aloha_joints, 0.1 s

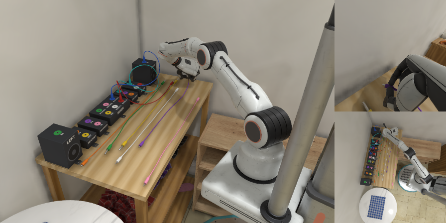R joints 26 63 50 -73 85 112, 689 -503 875, 23 -32 -92, -74 -67 5, 0, tips 24 53 154, 26 79 156, 9 62 90, -14 58 81, -31 59 73. Torso joints 503. Base. Camera -112 773 1620, 50 -67 -55, -80 -60 1
[0.449, 1.093, 0.868, -1.277, 1.487, 1.960, 0.00, 0.024, 0.053, 0.154, 0.026, 0.079, 0.156, 0.009, 0.062, 0.090, -0.014, 0.058, 0.081, -0.031, 0.059, 0.073, 0.503, 0.000, 0.000, 0.000]

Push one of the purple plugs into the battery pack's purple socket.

[0.436, 0.973, 1.038, -1.275, 1.308, 1.872, 0.00, 0.026, 0.064, 0.149, 0.028, 0.069, 0.151, 0.009, 0.063, 0.089, -0.014, 0.060, 0.079, -0.030, 0.059, 0.072, 0.503, 0.000, 0.000, 0.000]
